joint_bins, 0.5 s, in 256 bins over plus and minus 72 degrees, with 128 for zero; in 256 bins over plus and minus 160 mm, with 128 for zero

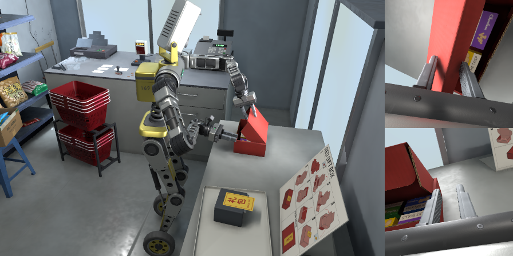R joints 36 56 -92 134 -47 -97 100, 397 -229 972, 96 -24 -11, -24 -97 2, 26. L joints 90 2 -89 86 67 -85 -15, 481 -85 1025, 40 -7 -91, -90 16 -40, 38. Torso joints 458. Base. Camera 286 -1617 1801, -6 87 -49, 100 8 1

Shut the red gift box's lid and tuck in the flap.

147 143 148 114 194 126 92 61 122 120 131 101 147 121 108 169 128 128 128 128
